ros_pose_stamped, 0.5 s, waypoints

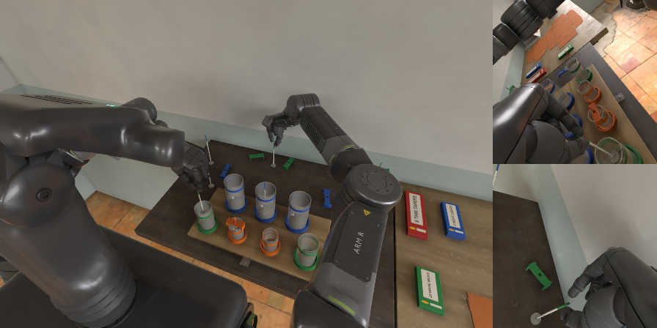R 662 11 119, 4 5 -100, 64 76 7, 5, tips 15 32 124, 15 61 126, 7 44 74, -10 40 66, -21 39 59. L 328 113 187, 1 -12 -99, 0 99 -12, 0, tips 15 -39 124, 16 -55 126, 7 -44 72, -10 -40 64, -21 -40 59. Base. Camera -5 -198 652, 66 32 -68, 39 -92 -6
right_pose: {position: {x: 0.6621, y: 0.0109, z: 0.1188}, orientation: {x: 0.343, y: 0.939, z: 0.031, w: 0.010}}
right_gripper: {position: 0.0052}
right_thumb: {thumb_x: 0.0149, thumb_y: 0.0321, thumb_z: 0.1241}
right_index: {index_x: 0.0155, index_y: 0.0607, index_z: 0.1258}
right_middle: {middle_x: 0.0066, middle_y: 0.0439, middle_z: 0.0738}
right_ring: {ring_x: -0.0096, ring_y: 0.0402, ring_z: 0.0658}
right_little: {little_x: -0.0210, little_y: 0.0394, little_z: 0.0592}
left_pose: {position: {x: 0.3278, y: 0.1128, z: 0.1873}, orientation: {x: -0.001, y: 0.998, z: -0.060, w: 0.004}}
left_gripper: {position: 0.0000}
left_thumb: {thumb_x: 0.0151, thumb_y: -0.0388, thumb_z: 0.1240}
left_index: {index_x: 0.0161, index_y: -0.0551, index_z: 0.1256}
left_middle: {middle_x: 0.0065, middle_y: -0.0436, middle_z: 0.0723}
left_ring: {ring_x: -0.0101, ring_y: -0.0401, ring_z: 0.0641}
left_little: {little_x: -0.0215, little_y: -0.0395, little_z: 0.0585}
base: {forward: 0.0000, left: 0.0000, turn_left: 0.000}

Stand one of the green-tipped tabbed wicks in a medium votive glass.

right_pose: {position: {x: 0.6621, y: 0.0109, z: 0.1108}, orientation: {x: 0.343, y: 0.939, z: 0.033, w: 0.015}}
right_gripper: {position: 0.0049}
right_thumb: {thumb_x: 0.0149, thumb_y: 0.0322, thumb_z: 0.1241}
right_index: {index_x: 0.0154, index_y: 0.0610, index_z: 0.1258}
right_ring: {ring_x: -0.0097, ring_y: 0.0404, ring_z: 0.0653}
right_little: {little_x: -0.0211, little_y: 0.0394, little_z: 0.0587}
left_pose: {position: {x: 0.3278, y: 0.1128, z: 0.1333}, orientation: {x: -0.001, y: 0.998, z: -0.059, w: 0.004}}
left_thumb: {thumb_x: 0.0152, thumb_y: -0.0399, thumb_z: 0.1237}
left_index: {index_x: 0.0168, index_y: -0.0530, index_z: 0.1255}
left_middle: {middle_x: 0.0065, middle_y: -0.0436, middle_z: 0.0722}
left_ring: {ring_x: -0.0101, ring_y: -0.0402, ring_z: 0.0639}
left_little: {little_x: -0.0212, little_y: -0.0396, little_z: 0.0586}
base: {forward: -0.0007, left: 0.0005, turn_left: 0.000}
